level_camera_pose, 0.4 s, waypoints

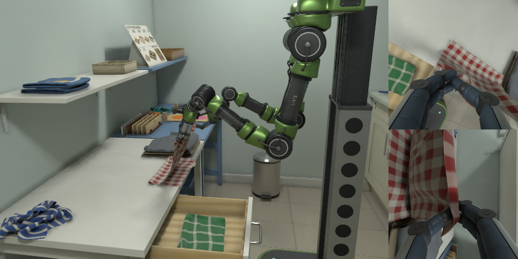R -22 438 1627, -93 33 -16, -33 -94 -6, 0, tips 0 -2 145, 12 3 147, -12 4 147. L -72 436 1403, -38 92 9, -23 -19 96, 0, tips 0 3 145, 12 -3 147, -12 -4 147. Base. Camera 1451, -1 28 96, 100 3 0
R495609657407533484467406494000t500500500i500500500m500500500 L482609601462592509477481596000t500500500i500500500m500500500 B500500500

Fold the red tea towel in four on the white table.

R498589655406522474478403494000t500525484i500481489m500478488 L485588599449585512480475595000t500475484i500520489m500521489
